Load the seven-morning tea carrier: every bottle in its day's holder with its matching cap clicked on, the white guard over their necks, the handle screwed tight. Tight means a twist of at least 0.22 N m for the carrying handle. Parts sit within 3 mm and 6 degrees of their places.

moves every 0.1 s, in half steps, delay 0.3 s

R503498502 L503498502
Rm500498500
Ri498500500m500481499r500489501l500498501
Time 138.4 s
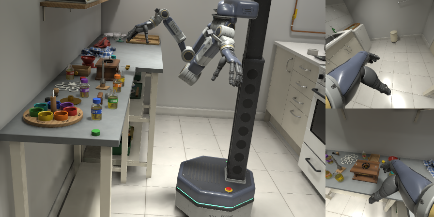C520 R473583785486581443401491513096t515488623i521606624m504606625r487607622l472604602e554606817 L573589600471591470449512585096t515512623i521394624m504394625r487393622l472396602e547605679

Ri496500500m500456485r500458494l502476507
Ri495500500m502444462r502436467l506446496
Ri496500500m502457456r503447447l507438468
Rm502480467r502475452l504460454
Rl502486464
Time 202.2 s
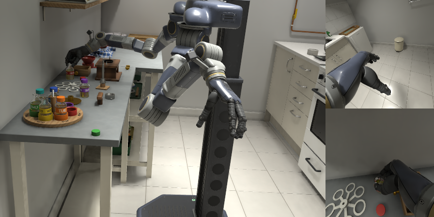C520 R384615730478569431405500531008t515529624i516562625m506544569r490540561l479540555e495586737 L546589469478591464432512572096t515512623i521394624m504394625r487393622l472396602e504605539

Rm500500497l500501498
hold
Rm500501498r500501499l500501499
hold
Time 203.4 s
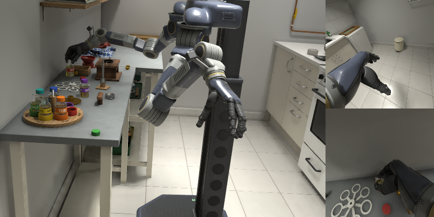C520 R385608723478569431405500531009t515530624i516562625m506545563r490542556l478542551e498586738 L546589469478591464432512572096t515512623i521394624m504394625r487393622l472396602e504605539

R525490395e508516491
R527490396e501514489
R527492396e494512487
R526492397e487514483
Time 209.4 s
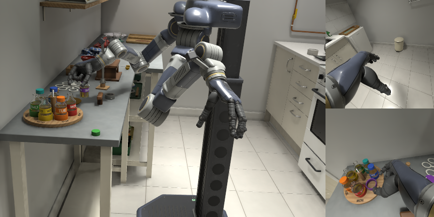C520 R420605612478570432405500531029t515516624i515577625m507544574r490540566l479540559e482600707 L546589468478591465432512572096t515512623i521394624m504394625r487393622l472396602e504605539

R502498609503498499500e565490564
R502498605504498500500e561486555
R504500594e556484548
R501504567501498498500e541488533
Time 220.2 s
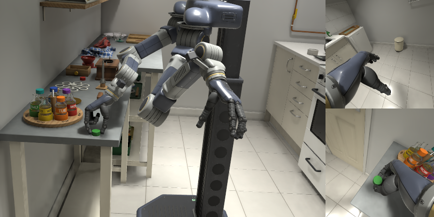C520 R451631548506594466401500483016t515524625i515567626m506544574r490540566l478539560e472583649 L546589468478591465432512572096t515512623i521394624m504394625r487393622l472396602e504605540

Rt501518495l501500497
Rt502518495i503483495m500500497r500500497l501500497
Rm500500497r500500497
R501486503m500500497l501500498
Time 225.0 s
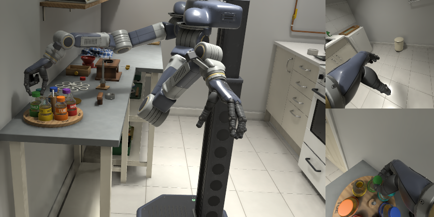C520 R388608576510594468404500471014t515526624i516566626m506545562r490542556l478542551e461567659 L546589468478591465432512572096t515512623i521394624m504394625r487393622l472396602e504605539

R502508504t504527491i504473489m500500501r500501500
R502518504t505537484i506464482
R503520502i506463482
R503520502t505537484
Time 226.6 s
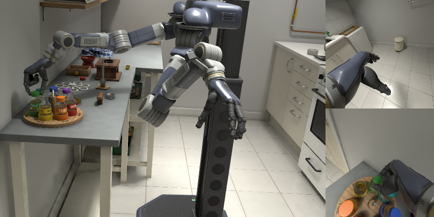C520 R387607576510594467404500471013t516527624i515566625m506545562r490543556l478542551e460567660 L546589468479591465432512572096t515512623i521394624m504394625r487393622l472396602e504605539

hold
hold
R505508503
R503518502t502514497i502487497
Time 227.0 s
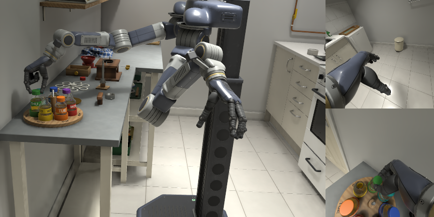C520 R388606576510594467404500471014t515526624i515565625m506545562r490543555l478542550e460566660 L546589468478591465432512572096t515512623i521394624m504394625r487393622l472396602e504605539

R502518504t501505499i501496499
R503510502t500499500i500501500
Rt500497500i500502500
Rt500496500i500502500
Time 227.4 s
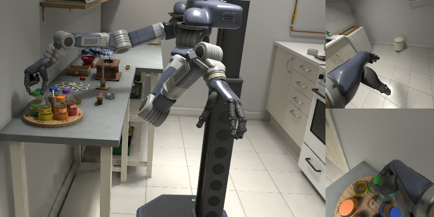C520 R388608576510594467404500471015t515525625i515565625m506545562r490543555l478542550e460567660 L546589468478591465432512572096t515512623i521394624m504394625r487393622l472396602e504605539

Rt500496500i500503500
Rt500494500i500509500m500499505r500498504l501498502
Ri500509499m500498507r500499504l501498505
Rt500497500i500505500m500499508r500498507l501499504
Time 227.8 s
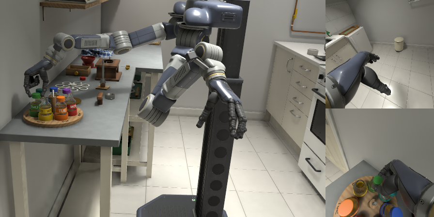C520 R388609576510594467404500471018t515523625i516568626m506545562r490543555l478542550e461568660 L546589468478591465432512572096t515512623i521394624m504394625r487393622l472396602e504605539

R502496504m500500507r500499504l501499506
R501484505m500500505r500500502
R501468510r500500502l500499504
R503452531500504500500r500500502l500500502
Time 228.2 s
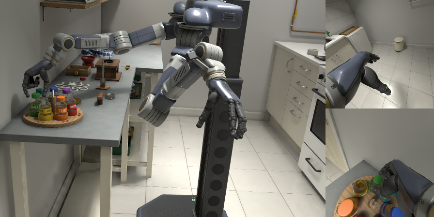C520 R388609576510594467404500471027t515518625i516577625m506543569r490541560l478540554e461568660 L546589468478591465432512572096t515512623i521394624m504394625r487393622l472396602e504605539

R505444556502506501500t500498500i499502500m500500501e484490553
R508464583504508500500r500500502e489504576
R513490602504510500500r500500502e495522589
R514510609503510499500e507534594
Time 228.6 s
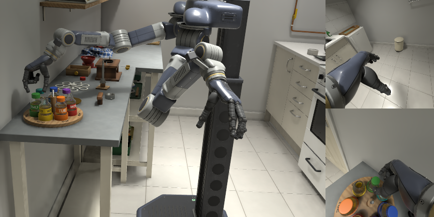C520 R388603579509594467404500472027t515517625i516576626m506543574r490541563l478539559e459567663 L546589468478591465432512572096t515512623i521394624m504394625r487393622l472396602e504605539

R513518611503508499500e514536589
R516520610503508499500e520534585
R516520610504508500500e524532578
R514520609504508500500e529530574
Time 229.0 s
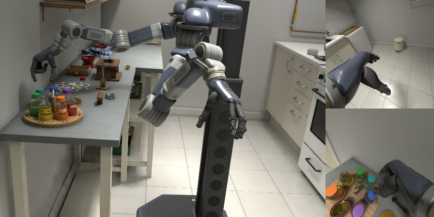C520 R389599599506595469402499479030t515516625i515578626m506543574r490540565l478539559e458571683 L546589468478591465432512572096t515512623i521394624m504394625r487393622l472396602e504605539

R514520609504510498500e534528570
R514518609503510499500e539526566
R514518609504508500500e542524563
R514520609504508500500e545522558
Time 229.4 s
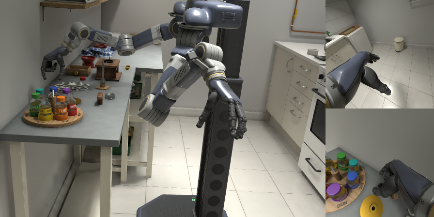C520 R391604623503596471401499486030t515516625i515578626m506543574r490540566l478539559e464578701 L546589468478591465432512572096t515512623i521394624m504394625r487393622l472396602e504605539

R514520609504510498500e546522552
R514518609503510499500e548520548
R513518606504508500500e548516546
R513518606504508500500e548514541
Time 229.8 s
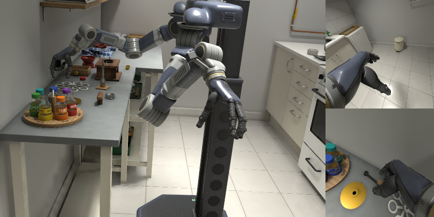C520 R394608647501596473400499493030t515516625i515578626m506543574r490540566l478539559e473584716 L546589468478591465432512572096t515512623i521394624m504394625r487393622l472396602e504605539

R514518609503510499500e549514535
R515520607503510499500e548512532
R513518606504510500500
R513518606505510499500
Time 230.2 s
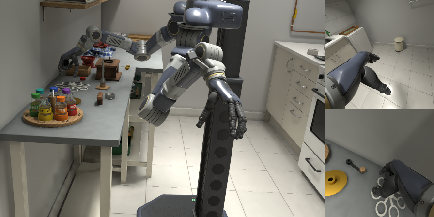C520 R396613671499597476400499500030t515516625i515578626m506543574r490540566l478539559e484588726 L546589468478591465432512572096t515512623i521394624m504394625r487393622l472396602e504605539

R512518608505510499500
R514520609504508500500e538502522
R515518607503508499500e537498521
R512516604503510499500e528498516
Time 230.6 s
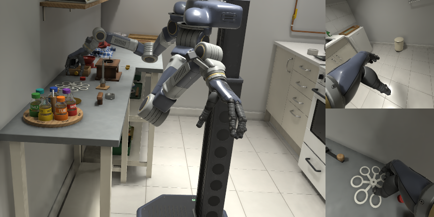C520 R398617695498598479400500508030t515516625i515578626m506543574r490540566l478539559e495591733 L546589468478591465432512572096t515512623i521394624m504394625r487393622l472396602e504605539

R511516594503510499500e523498513
R509518569503506499500
R507516541
R504510516
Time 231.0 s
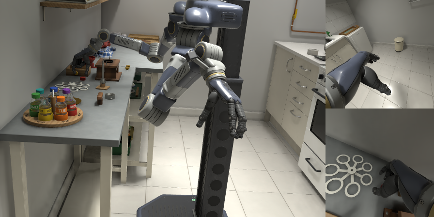C520 R401621719497598481401500515030t515516625i515578626m506543574r490540566l478539559e503592737 L546589469478591464432512572096t515512623i521394624m504394625r487393622l472396602e504605539

R501502505
hold
hold
hold
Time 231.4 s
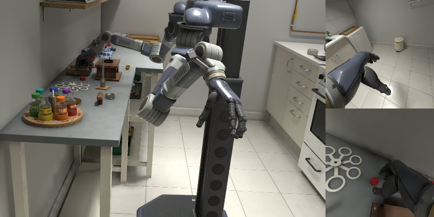C520 R402625729497598482401500517030t515516625i515578626m506543574r490540566l478539559e505592738 L546589469478591464432512572096t515512623i521394624m504394625r487393622l472396602e504605539

hold
R501498498
R499500497
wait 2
R503498499
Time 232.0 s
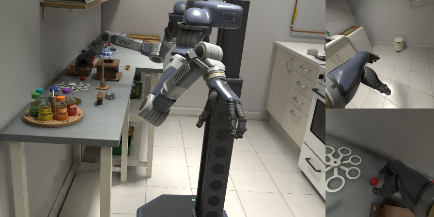C520 R402625729497598483401500517030t515516625i515578626m506543574r490540566l478539559e505592738 L546589469478591464432512572096t515512623i521394624m504394625r487393622l472396602e504605539

hold
R503504499
R502516497
R502526497502502501500t500506500i500494500
R502530497
R501524498i500494500
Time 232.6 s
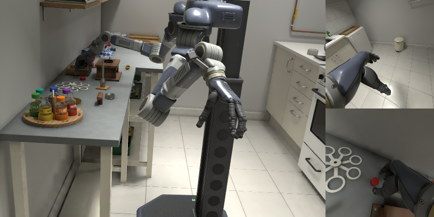C520 R402626729497598483401500517030t515516625i515578626m506543574r490540566l478539559e505592738 L546589469478591464432512572096t515512623i521394624m504394625r487393622l472396602e504605539

Rt500505500i500493500
Rt500504500i500493500
Rt500505500i500493500
Rt500505500i501493500
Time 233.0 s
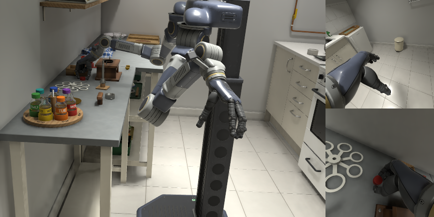C520 R401631728497599483402500518022t515521625i515572626m506543574r490540566l478539559e506595736 L546589469478591464432512572096t515512623i521394624m504394625r487393622l472396602e504605539

Rt500503499i501495499
Rt501510498i502489497m500500498r500500499l501500499
Rt501516495i502484494m500500497r500500497l501500497
Rt501519495i502483494
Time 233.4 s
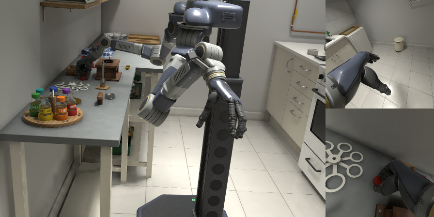C520 R401631728497599483402500518016t515524625i515567626m506543574r490540566l478539559e506595736 L546589469478591464432512572096t515512623i521394624m504394625r487393622l472396602e504605539

Rt501520495i502483495m500500497r500500497
Rt501519495m500500497r500500497l501500498
R501492498i503483495m500500497l501501498
R502480497i503482494m500500497r500500497l500501498
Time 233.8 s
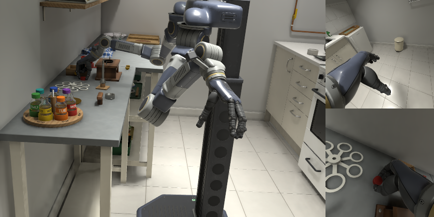C520 R401631728497599483402500518014t515525624i515565625m506543572r490540563l479539557e506595736 L546589469478591464432512572096t515512623i521394624m504394625r487393622l472396602e504605539

R505470480500498500500t501518495m500500497r500500497l500500498
R509470443503496499500e495494501
R510474414505494499500m500500497r500501497l500501498e490496497
R512474399507492499500e482500492
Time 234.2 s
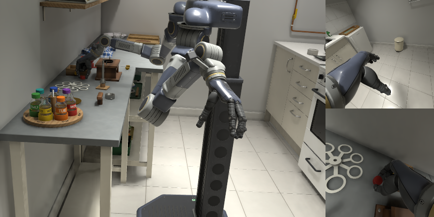C520 R401629727497599483402500518014t515525624i515565626m506544568r490540560l479540554e506594736 L546589469478591464432512572096t515512623i521394624m504394625r487393622l472396602e504605539

R514476395507492499500e475500488
R514476395505492499500m500501498r500501499l500501499e467498486
R514474395505492499500e459494483
R514476395507492499500e452490479
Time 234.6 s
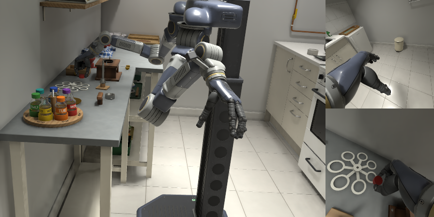C520 R404623708498599488401499513014t515525624i515565626m507544565r490541557l479541552e504594735 L546589469478591464432512572096t515512623i521394624m504394625r487393622l472396602e504605540

R512476394507492499500r499501499e448486475
R513474397507492499500e442484469
R513474397507492499500e438482463
R514476395505492499500e437478457
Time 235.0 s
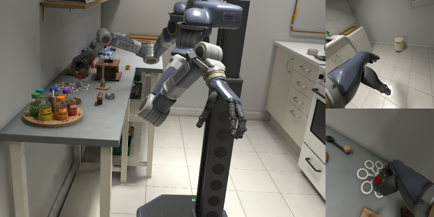C520 R407618685499600493400499507014t515525624i515565626m507545563r490542556l478542551e496593732 L546589468478591464432512572096t515512623i521394624m504394625r487393622l472396602e504605539

R514476395507492499500e435474452
R514476395507492499500e436474443
R513474397507492499500e438472435
R513474397506492501500e441468430
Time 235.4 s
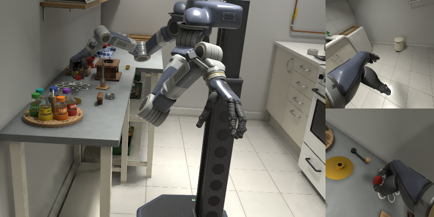C520 R409612662500600498400500501014t515525624i515565626m507545563r490542556l478542551e483589724 L546589468478591464432512572096t515512623i521394624m504394625r487393622l472396602e504605539

R514476395506492501500
R514476398507492499500
R514474398506492501500
R513476397506492501500e466462410
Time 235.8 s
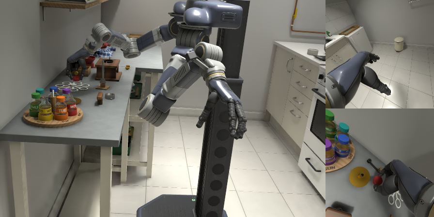C520 R412607639499600504400500495014t515525624i515565626m507545563r490542556l478542551e469583710 L546589468478591465432512572096t515512623i521394624m504394625r487393622l472396602e504605539

R513476397506492501500e473458406
R514474398506492501500e481460404
R514476398506492501500e491462403
R513478397505492503500
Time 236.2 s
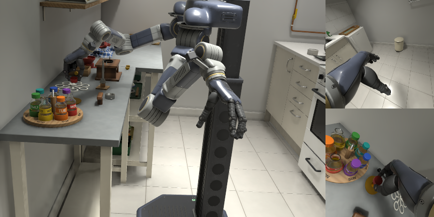C520 R415602616499600509401500489014t515525624i515565626m507545563r490542556l478542551e460575690 L546589468478591465432512572096t515512623i521394624m504394625r487393622l472396602e504605539

R512490401505492503500
R514510411505494503500
R510526434503494502500
R505532471502496501500
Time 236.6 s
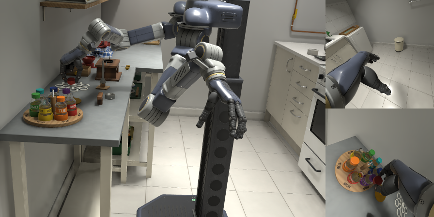C520 R417598592497599514401500483014t515525624i515565626m507545563r490542556l478542551e458567668 L546589468478591465432512572096t515512623i521394624m504394625r487393622l472396602e504605539

R502526497
R501512505
hold
hold
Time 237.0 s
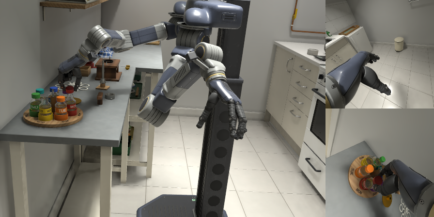C520 R419603581497598518402500480014t515525624i515565626m507545563r490542556l478542551e462565654 L546589468478591465432512572096t515512623i521394624m504394625r487393622l472396602e504605539

hold
hold
hold
R501498505
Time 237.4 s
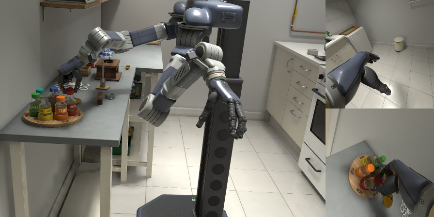C520 R419604581496598517402500480014t515525624i515565626m507545563r490542556l478542551e462566655 L546589468478591465432512572096t515512623i521394624m504394625r487393622l472396602e504605539

hold
hold
hold
R503508502
R502514504
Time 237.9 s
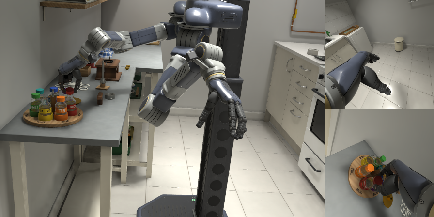C520 R419604581496598517402500480014t515525624i515565626m507545563r490542556l478542551e462567655 L546589468478591465432512572096t515512623i521394624m504394625r487393622l472396602e504605539

R501510505
R500504509e497498505
R501502510e495494509
R501500510494500499500e495502513
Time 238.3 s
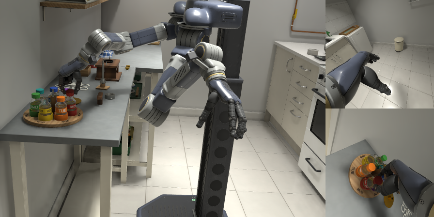C520 R419606582496598517402500480014t515525624i515565626m507545563r490542556l478542551e462568655 L546589468478591465432512572096t515512623i521394624m504394625r487393622l472396602e504605539

R500500512481500496500
R499500513471500495500
R500500512467500493500
R501502507469500494500
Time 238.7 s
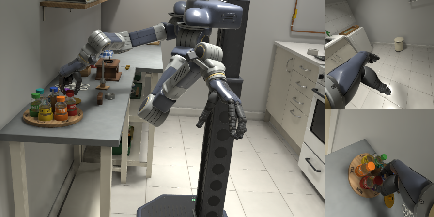C520 R419607583497599514402500480014t515525624i515565626m507545563r490542556l478542551e461568658 L546589468478591465432512572096t515512623i521394624m504394625r487393622l472396602e504605539

R501502505473500494500
R502500504480500495500
R502500501489500499500
hold
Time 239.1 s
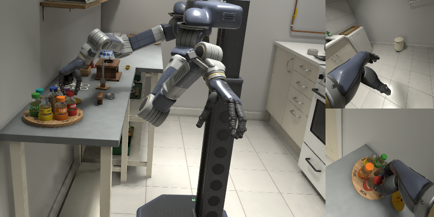C520 R419608584502600490402500480014t515525624i515565626m507545563r490542556l478542551e461575668 L546589468478591465432512572096t515512623i521394624m504394625r487393622l472396602e504605539

hold
hold
R502508504t503528490i505473489
R502516504t504538484i507464482
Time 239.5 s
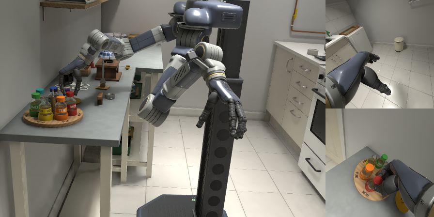C520 R418608583503599484402500480014t515525624i515565625m507545563r490542556l478542551e461578672 L546589468478591465432512572096t515512623i521394624m504394625r487393622l472396602e504605539

R502520504i507463481
R502522501t504538483
R502522501r500501500
hold
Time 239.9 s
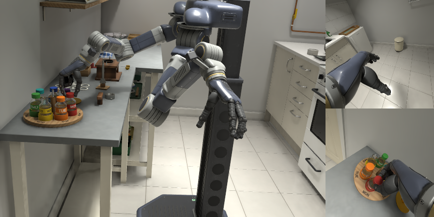C520 R419609583503599483402499480013t515526624i515565625m507545563r490542556l478542551e462579672 L546589468478591465432512572096t515512623i521394624m504394625r487393622l472396602e504605539

hold
R503502502t503533488i505468486
R503488502t502529491i504472489
R502480501t502526492i504475490e494484499
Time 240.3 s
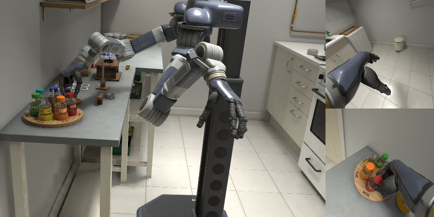C520 R418610583502598483402499480013t516526624i516564625m507545563r490543556l478542551e462580672 L546589468478591465432512572096t515512623i521394624m504394625r487393622l472396602e504605540

R503472502t502524493i502476491
R504478505t504522494i500477492
Rt505521494i499479492
Rt504520494i504480493
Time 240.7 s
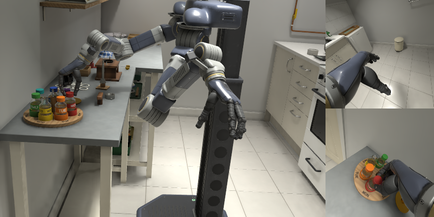C520 R418607583503599484402500480013t514526624i520565626m507545563r490543556l478542551e461578672 L546589468479591465432512572096t515512623i521394624m504394625r487393622l472396602e504605539

Rt502520494i503481493
Rt501519495i503481494
hold
R503496502i503482494
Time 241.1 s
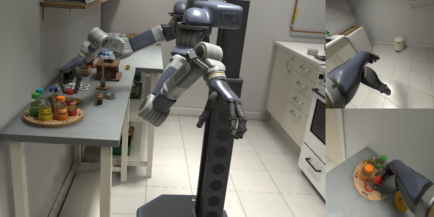C520 R419606584503599484402500480014t517525624i515565626m507545563r490543556l478542551e461577672 L546589468478591465432512572096t515512623i521394624m504394625r487393622l472396602e504605539

R503502502
R502514501
R501520503t500510498i502490498
R502514504t500501500i500499500
